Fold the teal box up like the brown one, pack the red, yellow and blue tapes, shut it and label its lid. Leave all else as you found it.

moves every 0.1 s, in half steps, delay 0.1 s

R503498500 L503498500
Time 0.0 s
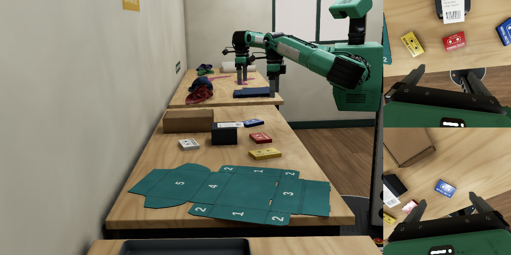C515 R561577726500600501533499594110e618534799 L583577641500600500533501595110e626546563

R503494500 L503494500
R503482503e499486498 L504482502e498482501
R503466503e499470498 L503466503e498464501
R504454502e499460496 L503454503e498454501
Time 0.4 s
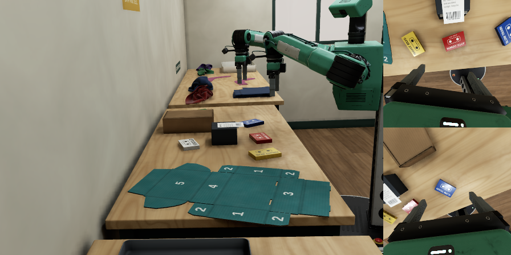C515 R561574726500600501533499594110e618532799 L583574641500600500533500594110e626545563

R504450502e499458496 L503448500e497456503
R503450500e499456496 L503448500e498456501
R503452500e499458496 L503452500e498454501
R503456500e499462496 L504458502e498456501
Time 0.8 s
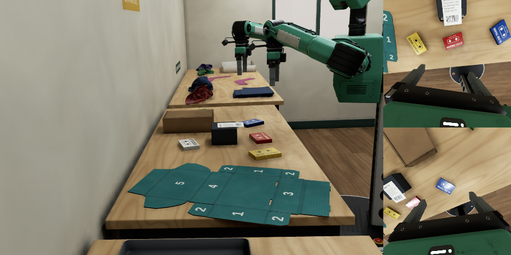C515 R561565726500600501533499594110e619523799 L583565641500600500533500594110e626535563

R501460502e497464497 L503460503e498460501
R503458503e497462497 L501458502e498458501
R503456503e497460497 L503456500e500458500
R504458502e497460497 L504458502e500458500
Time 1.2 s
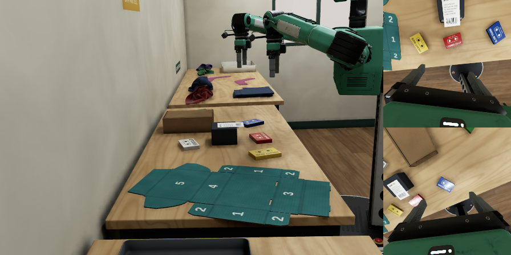C515 R561555726500600501533499594110e618514799 L582555641500600500533500594110e626526563

R503466500e497464497 L504466502e500460500
R503480500e497476497 L503480500e500472500
Le500490500
hold
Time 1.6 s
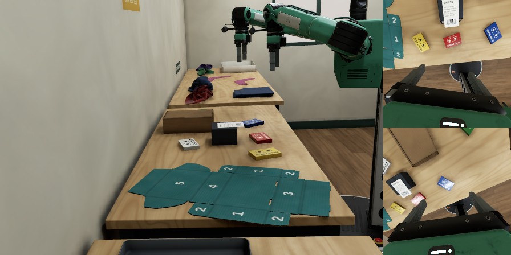C515 R561549726500600501533499594110e618506799 L583549641500600500533500595110e626519563

hold
L503494503
hold
B500501500
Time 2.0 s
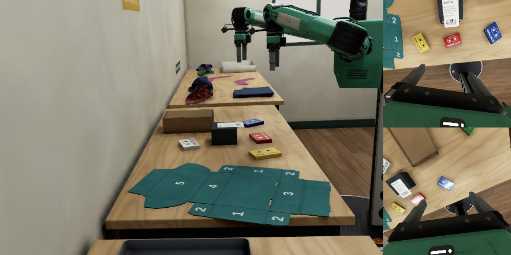C515 R561549726500600501533499594110e618506799 L583549641500600500533500594110e626519563

B499504500
B497509500
B496515500
B495520500
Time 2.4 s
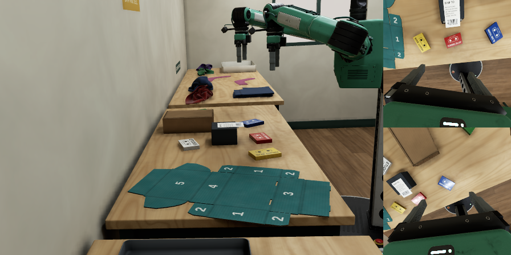C515 R560549724500600500533500594110e618506797 L582549639500600499533501594110e626519561

B493525500
B492529500
B491534501
B490538501
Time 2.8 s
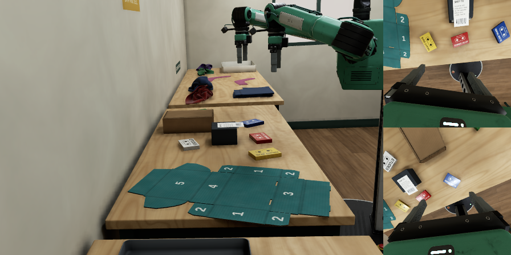C515 R560549712500600501533499594110e617506786 L581549627500600500533500595110e625519550

B489542500
B488546500
B487550501
B485554501
